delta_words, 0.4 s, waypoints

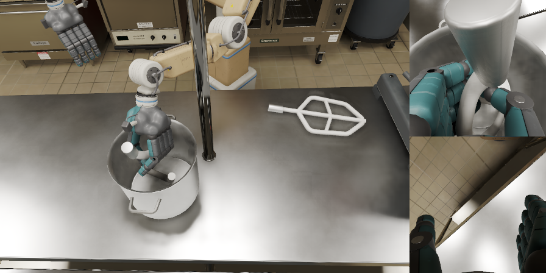R -581 701 1027, 0 100 0, 69 0 -73, 156, tips 0 -96 181, 43 93 184, 14 93 184, -14 93 184, -43 93 184. L -216 727 461, -10 84 -53, -95 6 29, 0, tips 0 8 177, 43 -6 182, 14 -6 182, -14 -6 182, -43 -6 182. Camera 918, -5 80 60, 100 6 0

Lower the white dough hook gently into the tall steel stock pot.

R down 1 tipaway 0 L right 3 down 2 near 2 tipnear 1 ccw 4t500508502i500497501m500495501r500495501l500497501
